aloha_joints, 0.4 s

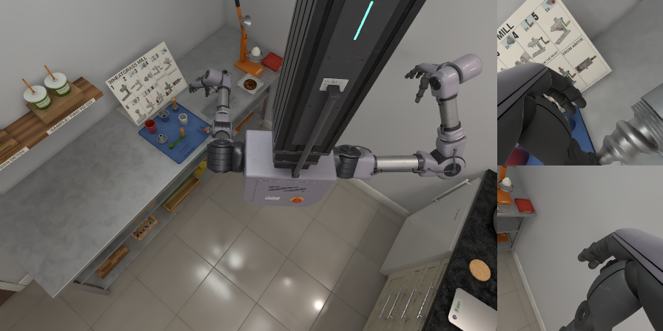R joints 59 95 118 105 -107 30, 314 -486 677, 0 -1 -100, 100 0 0, 96, tips 15 -12 123, 26 105 124, 5 106 125, -16 106 122, -40 102 103. L joints 43 2 52 -28 -73 55, 677 373 176, -1 0 -100, -60 -80 0, 58, tips 12 -10 125, 24 -84 126, 5 -83 126, -14 -84 122, -36 -83 109. Torso joints 689. Base. Camera -467 182 1475, 46 -6 -88, 1 -100 7
[0.753, 0.038, 0.914, -0.489, -1.277, 0.952, 0.61, 0.012, -0.010, 0.125, 0.024, -0.084, 0.126, 0.005, -0.083, 0.126, -0.014, -0.084, 0.122, -0.036, -0.083, 0.109, 1.034, 1.657, 2.068, 1.831, -1.874, 0.518, 1.00, 0.015, -0.012, 0.123, 0.026, 0.105, 0.124, 0.005, 0.106, 0.125, -0.016, 0.106, 0.122, -0.040, 0.102, 0.103, 0.689, 0.000, 0.000, 0.000]

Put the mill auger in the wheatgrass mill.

[0.822, 0.011, 0.781, -0.528, -1.227, 1.005, 0.60, 0.018, -0.011, 0.125, 0.024, -0.084, 0.126, 0.005, -0.083, 0.126, -0.014, -0.084, 0.122, -0.036, -0.084, 0.109, 1.040, 1.650, 2.067, 1.828, -1.881, 0.519, 1.00, 0.015, -0.012, 0.123, 0.026, 0.105, 0.124, 0.005, 0.106, 0.125, -0.016, 0.106, 0.122, -0.040, 0.102, 0.103, 0.689, 0.000, 0.000, 0.000]
